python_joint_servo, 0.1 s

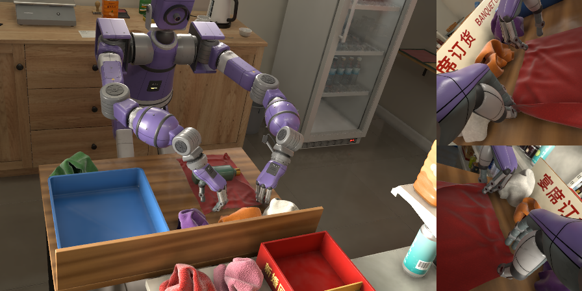R joints 111 14 -83 55 82 -50 -6, 686 12 26, 0 0 -100, 71 71 0, 36, tips 15 21 124, 21 72 126, 4 72 126, -12 73 121. L joints 113 30 -88 44 113 -55 -48, 697 189 19, 0 0 -100, -61 79 0, 0, tips 14 -39 125, 19 -50 125, 5 -48 126, -12 -46 122. Torso joints 337. Base. Camera 1686 -533 927, -75 40 -52, 38 91 16
right.servo_j([1.938, 0.236, -1.445, 0.953, 1.425, -0.878, -0.097])
right.gripper.move(0.036)
right.move_thumb(0.015, 0.021, 0.124)
right.move_index(0.021, 0.072, 0.126)
right.move_middle(0.004, 0.072, 0.126)
right.move_ring(-0.012, 0.073, 0.121)
left.servo_j([1.975, 0.526, -1.538, 0.776, 1.978, -0.955, -0.841])
left.gripper.move(0.000)
left.move_thumb(0.014, -0.039, 0.125)
left.move_index(0.019, -0.050, 0.125)
left.move_middle(0.005, -0.048, 0.126)
left.move_ring(-0.012, -0.046, 0.122)
torso.move(0.337)
base.move(0.000, 0.000, 0.000)

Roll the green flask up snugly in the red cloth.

right.servo_j([1.930, 0.231, -1.444, 0.940, 1.423, -0.870, -0.106])
right.move_thumb(0.015, 0.022, 0.124)
right.move_index(0.021, 0.072, 0.125)
right.move_ring(-0.012, 0.073, 0.122)
left.move_thumb(0.017, -0.060, 0.117)
left.move_index(0.019, -0.038, 0.120)
left.move_middle(0.005, -0.042, 0.122)
left.move_ring(-0.012, -0.047, 0.122)
